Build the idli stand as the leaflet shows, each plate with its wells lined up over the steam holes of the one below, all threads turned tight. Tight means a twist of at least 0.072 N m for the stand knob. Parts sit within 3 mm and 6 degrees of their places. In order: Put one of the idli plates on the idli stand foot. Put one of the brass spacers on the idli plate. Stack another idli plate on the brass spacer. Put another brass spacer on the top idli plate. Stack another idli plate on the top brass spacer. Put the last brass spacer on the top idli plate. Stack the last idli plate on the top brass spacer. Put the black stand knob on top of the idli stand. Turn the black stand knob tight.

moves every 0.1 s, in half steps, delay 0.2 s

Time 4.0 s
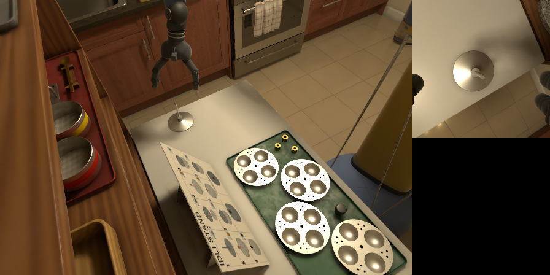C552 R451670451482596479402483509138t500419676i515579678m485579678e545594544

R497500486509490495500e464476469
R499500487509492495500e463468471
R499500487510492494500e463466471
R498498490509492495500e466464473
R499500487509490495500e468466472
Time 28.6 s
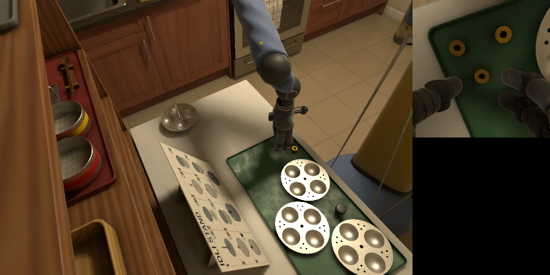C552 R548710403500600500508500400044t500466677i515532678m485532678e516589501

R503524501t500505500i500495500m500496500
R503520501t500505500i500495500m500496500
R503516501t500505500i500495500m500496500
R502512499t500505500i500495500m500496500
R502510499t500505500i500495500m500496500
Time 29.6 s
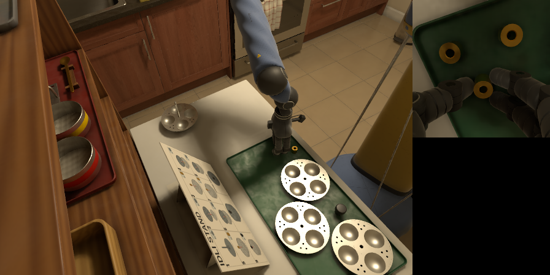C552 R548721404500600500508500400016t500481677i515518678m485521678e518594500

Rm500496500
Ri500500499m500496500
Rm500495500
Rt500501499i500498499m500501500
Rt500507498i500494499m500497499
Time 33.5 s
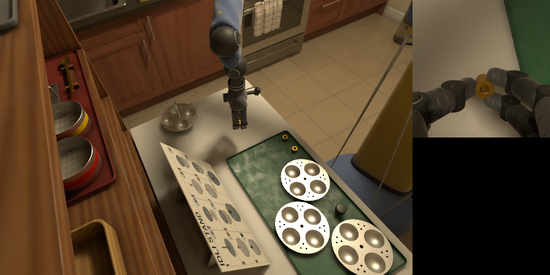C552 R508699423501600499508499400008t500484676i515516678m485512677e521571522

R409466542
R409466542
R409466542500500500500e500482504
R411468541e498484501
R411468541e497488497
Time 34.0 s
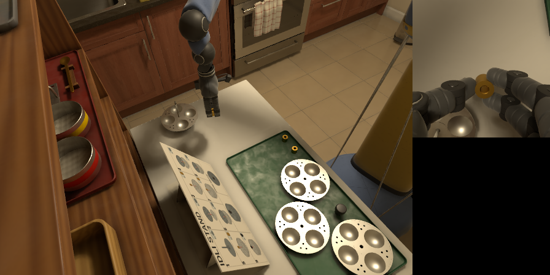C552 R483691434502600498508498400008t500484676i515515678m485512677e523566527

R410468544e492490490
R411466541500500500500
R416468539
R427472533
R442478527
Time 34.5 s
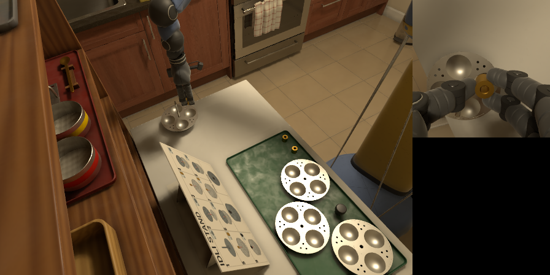C552 R459684446504600498508497400008t500484676i515515678m485512677e522562527

R459480520501500502500
R476486511
hold
hold
hold
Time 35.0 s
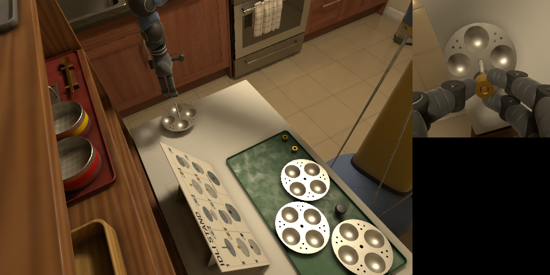C552 R444679452504600497508497400008t500484676i515515678m485512677e520561524

hold
R504506500
R506518500
R506524498
R506524498499500503500
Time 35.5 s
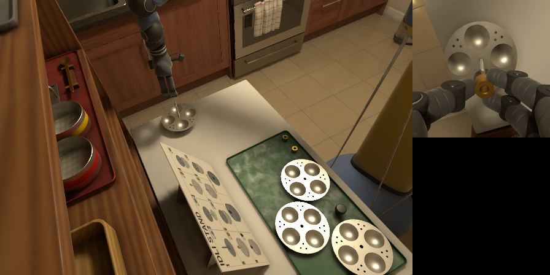C552 R444680452503600498508497400008t500484676i515515678m485512677e520561523

R504520500
R504514500
R504508499
R504506499
R502506499
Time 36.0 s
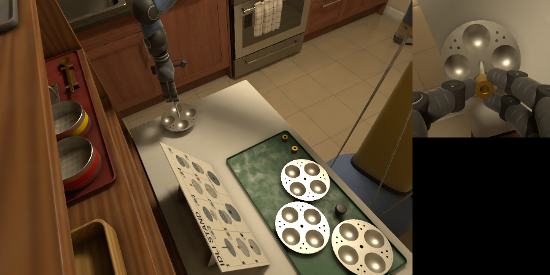C552 R445687452502600497508497400008t500484676i515515678m485512677e520564523

R502506499500500500500
hold
hold
hold
hold
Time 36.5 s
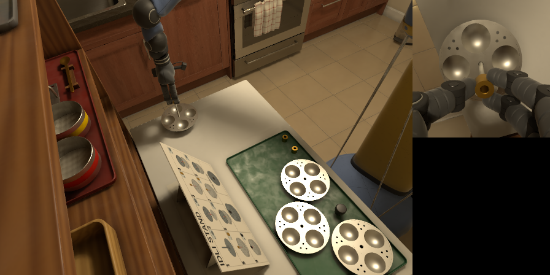C552 R445689452503600497508497400008t500484676i515515678m485512677e520565522

Ri500485494m500494498
hold
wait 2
R504500500
R504506500
R504522500
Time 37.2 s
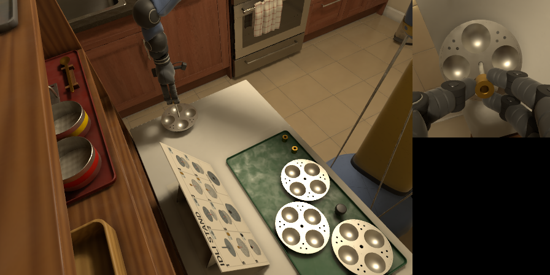C552 R445689452503600497508497400008t500484676i515515678m485512677e520565522

R504534499
R504542499
R504542500
R504542500
R504542499
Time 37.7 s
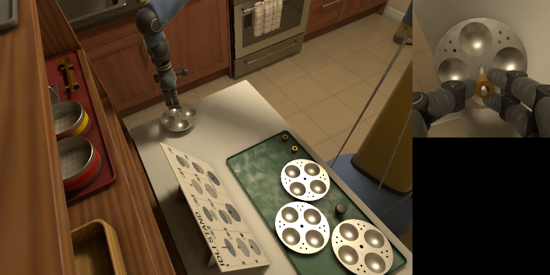C552 R445698452503600497508497400008t500484676i515515678m485512677e519568520

R504542500e494520479
R504540500
R502528499
R502518499
R504508499
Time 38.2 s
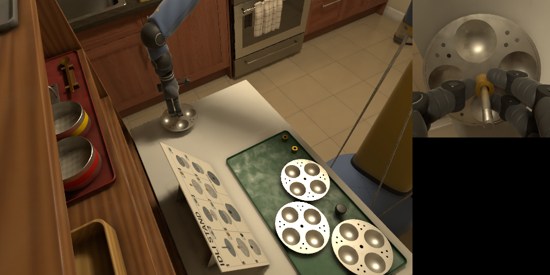C552 R445709452503600497508497400008t500484676i515515678m485512677e518572517

R504504500
hold
hold
hold
Rt500506498i500492497m500497499
Rt500499500i500499500m500499500
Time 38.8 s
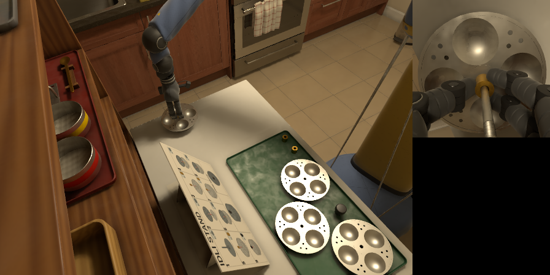C552 R445712452503600497508497400008t500484676i515515678m485512677e518574516

Rt500499500i500502500m500502500
Rt500498500i500503500m500503500
Rt500497500i500504500m500504500
R504492499t500492500i500508500m500511500
R504474499t500484500i500516500m500520500
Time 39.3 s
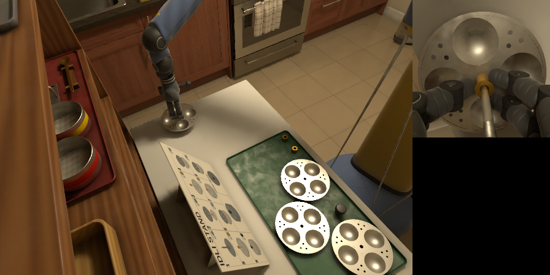C552 R445712452503600497508497400013t500481676i515518678m485514677e518574516

R503450501t500477500i500522500m500525500
R503424501500498500500t500473500i500526500m500527501
R506408498500496500500t500472500i500527500m500527501
R512400491500494500500t500472500i500528500m500528500
R525406482500492500500t500473500i500528500m500528500
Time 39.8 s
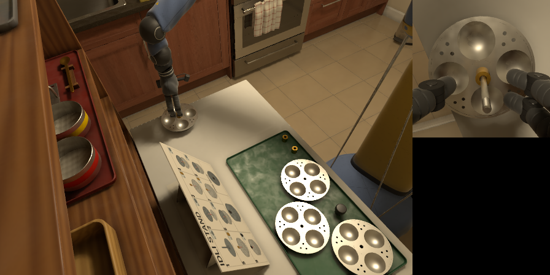C552 R445701452502600497509497400067t500454677i515543679m485543678e519570519

R555442464500492500500t500478499i500523499m500523499e502478512
R580484445502492499500i500515499m500515499
R594510438502492499500
R594516438500494500500t500497500m500503500
R596518437500494500500
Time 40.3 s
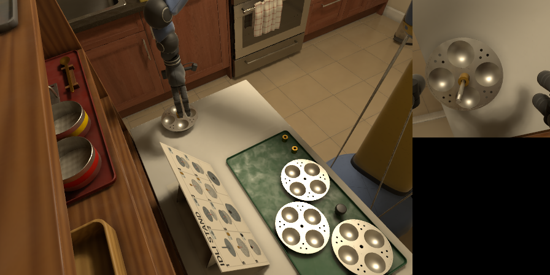C552 R457687443501600498516498401135t500421676i515578678m485577678e521563525

R594516438499492498500t500499500
R596518437499492498500
R596518437500494500500e491518478
R596518437500494500500e488520470
R592516438500492500500e488522468
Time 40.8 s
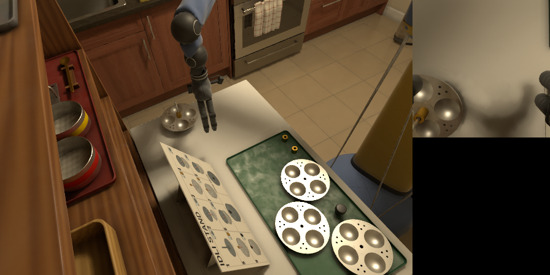C552 R481692427501600498522498402138t500419676i515579678m485579678e520567523

R594518438499492498500e487528462
R595518440499494498500e488532459
R595518440500494500500e487530456
R595520440500494500500
R593518436500492500500
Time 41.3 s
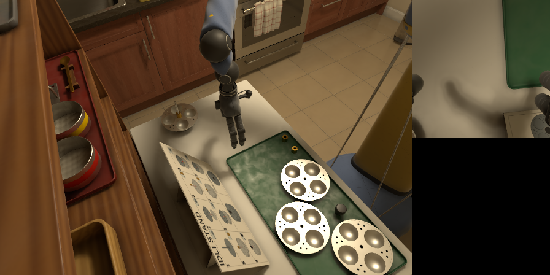C552 R505698411501600499527498404138t500419676i515579678m485579678e517573514

R594518438502492499500
R594518438500494500500
R595520440500494500500e490538431
R595520440500494500500e489534427
R592518438500494500500e484518414
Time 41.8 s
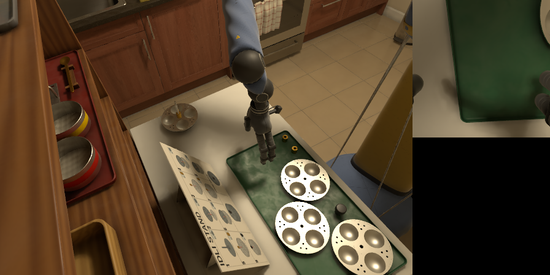C552 R528703394500600499533499406138t500419676i515579678m485579678e513583498

R594518438500492500500e485514407
R592516438500492500500e484504399
R588516444502494499500e490510403
R577512451500494500500e498518417
R563510458500496500500e498510430
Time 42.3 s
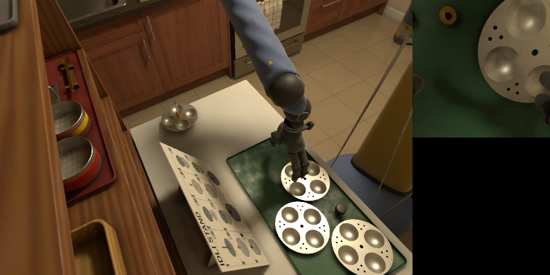C552 R552709378500600500539500408138t500419676i515579678m485579678e509589474

R549508470500496500500e496494439
R526500484e496488467
hold
R503498501
hold
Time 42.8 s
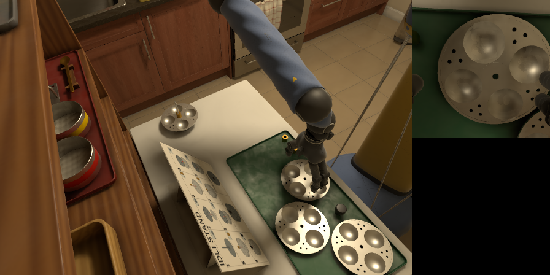C552 R564711370500600500542500409138t500419676i515579678m485579678e508590455

hold
hold
hold
R501498497
hold
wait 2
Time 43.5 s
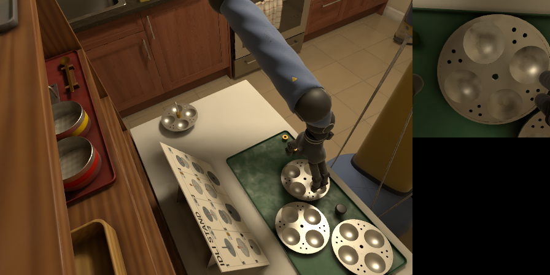C552 R564711370500600500542500409138t500419676i515579678m485579678e508590455

Ri500505500m500506500
Ri500515495m500515495
Ri500518493m500518493
Ri500517493m500517493
Ri500513494m500513494
Ri500509497m500509496
Ri500507497m500508496
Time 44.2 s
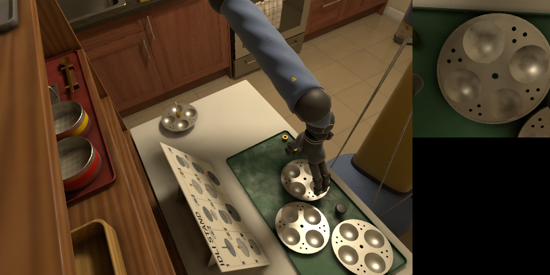C552 R564711370500600500542500409152t500419676i515596673m485596673e508590455

Ri500506497m500506497
Ri500506497m500506497
Ri500505498m500505498
Ri500504498m500504498
Ri500504498m500504498
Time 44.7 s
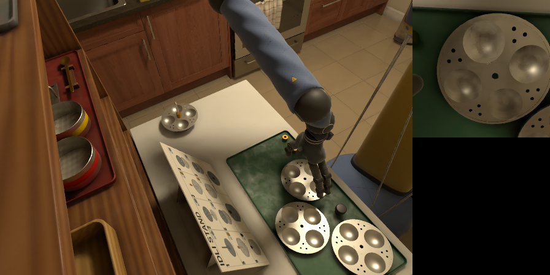C552 R563711370500600500542500409152t500419676i515608667m485608667e508590455

R503500501i500505497m500505497
R503512503
R504524505503500501500i500505497m500504497
R504528505i500504497m500504497
R503528501i500504497
R502524499i500503498
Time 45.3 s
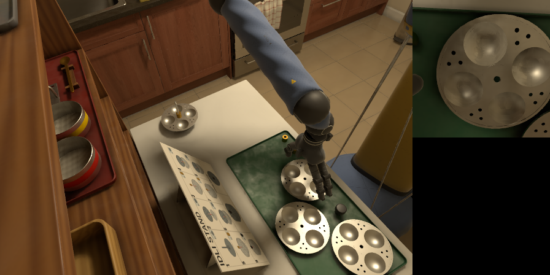C552 R564714370500600501542500409152t500418676i515616663m485617663e508591455

R504520499m500502499
R503514497
R505512496
R505506496
R505504496
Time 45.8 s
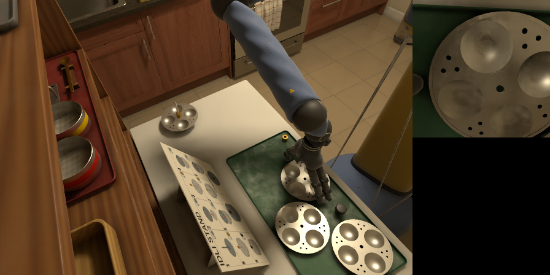C552 R564721370500600501542501409152t500418676i515621660m485621660e510595454

hold
hold
Rt500502501
hold
Ri500494504m500494504
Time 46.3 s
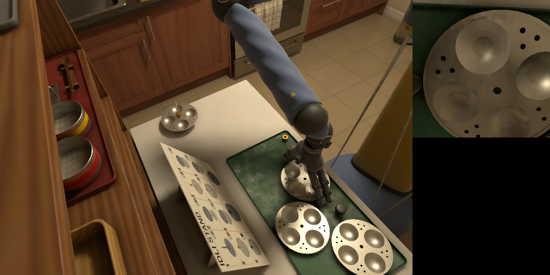C552 R564722369499600502542502409152t500417676i515621660m485621660e510596452

Ri500484511m500484511
Ri500484511m500484511
Ri500484510m500484510
Ri500483509m500483509
Ri500483509m500483509
Ri500483508m500483508
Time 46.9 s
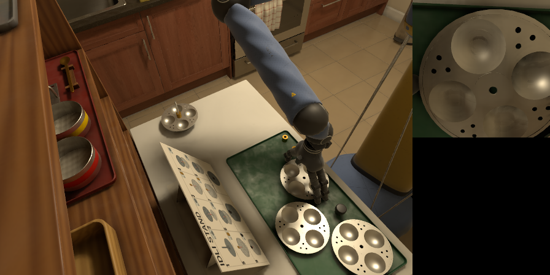C552 R564722369499600502542502409152t500417676i515606670m485606670e510596452

Ri500482508m500482508
Ri500482508m500482508
Ri500482507m500482507
Ri500482507m500482507
hold
